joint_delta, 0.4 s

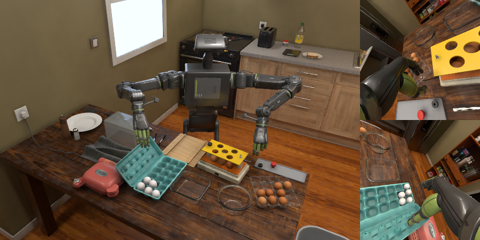R joints 79 69 -62 98 -98 71 -169, 523 -350 1056, 0 1 -100, 96 30 0, 96, tips 15 -12 123, 21 106 124, 4 106 125, -13 107 122, -28 104 102. L joints 109 67 -124 123 56 -48 57, 456 256 930, 0 1 -100, -97 23 0, 37, tips 14 -21 124, 23 -73 125, 7 -73 125, -10 -40 66, -22 -39 59. Torso joints 422. Base. Camera 1746 -165 1910, -86 0 -52, -1 100 1

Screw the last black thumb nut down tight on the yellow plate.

R500499500499500501500500 L368599499452507672259499t500499500i500500500m500500500r500500500l501500499 B500500500
